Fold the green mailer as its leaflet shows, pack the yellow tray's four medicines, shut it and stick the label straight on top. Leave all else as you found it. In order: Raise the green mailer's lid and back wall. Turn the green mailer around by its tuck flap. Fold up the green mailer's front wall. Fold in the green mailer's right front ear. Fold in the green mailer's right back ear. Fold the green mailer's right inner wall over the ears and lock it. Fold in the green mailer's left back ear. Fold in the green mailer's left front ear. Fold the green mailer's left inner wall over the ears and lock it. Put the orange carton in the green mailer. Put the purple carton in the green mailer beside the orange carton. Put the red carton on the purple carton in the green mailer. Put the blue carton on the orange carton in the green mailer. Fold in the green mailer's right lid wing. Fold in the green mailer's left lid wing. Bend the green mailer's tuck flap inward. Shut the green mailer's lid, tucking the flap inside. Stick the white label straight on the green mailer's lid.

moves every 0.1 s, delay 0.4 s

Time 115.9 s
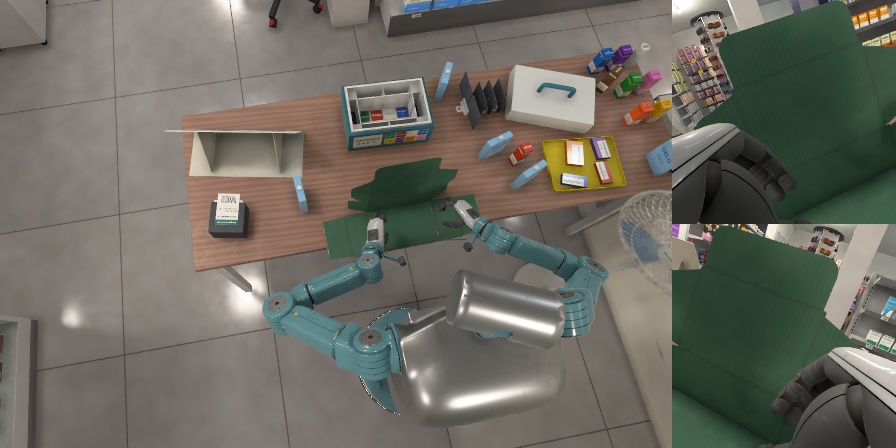C573 R593842362454588514480474594030t515524625i521569625m504569626e688819307 L543843352536587532521526406030t515475624i521430625m504431625e465808281

R513509512495498503500t500494500i500507500m500507500 L502500503499508504500t500508500i501492500m500491500
R522511519493497505500t500490500i500510500m500510500 L504500504498512506500t500514500i500487500m500486500
R528510522492497506500 L505500505498514508500t500517500i500484500m500484500
R531508525493498507500 L505500506498516508500t500513500i500488500m500488500
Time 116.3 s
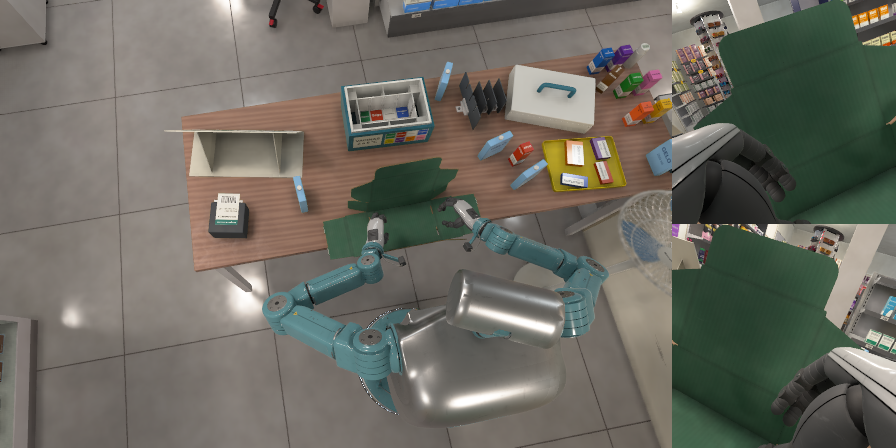C573 R593843362454588514480474594030t515524625i521569625m504569626e688819307 L543843352536588532520526405030t515476624i521430625m504431625e465808280

R531506526493498507500 L506500505498516508500i500493500
R529505527493498507500 L506500505498516509500
R527505528493498507500 L506501505498516509500
R523506531493499507500 L505501505498516508500
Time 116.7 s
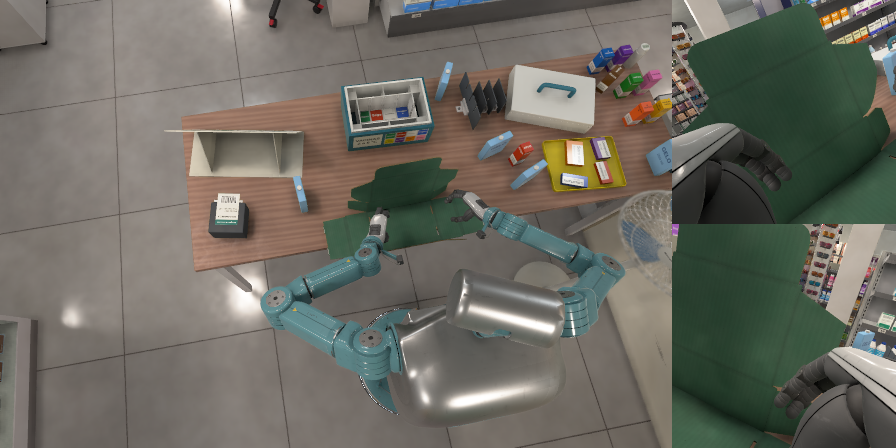C573 R602847370447585503477482596048t515515625i521578626m504578626e695812307 L545844354532592523500525403060t515491624i521415626m504415625e464804284

R517507534493499508500e490501514 L505500505498515508500e503481517
R506510535494499509500e479518514 L506500505498515508500
R496514534495499509500 L506500505497516508500
R487516532496500508500 L506500505497516508500
